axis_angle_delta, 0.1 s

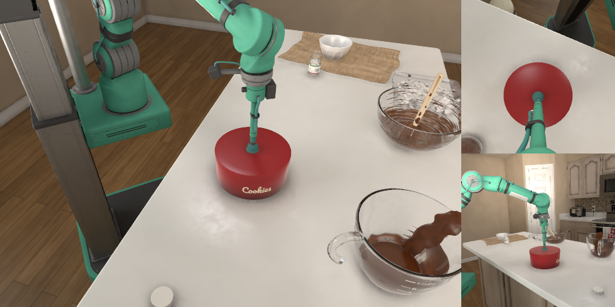R 269 -531 79, 0 0 -100, 24 97 0, 0. Camera -86 -1116 663, 34 68 -65, 90 -45 0

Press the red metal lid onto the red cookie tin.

position: 0.0 0.0 0.4; rotation: 0.94 0.30 0.16 0.2
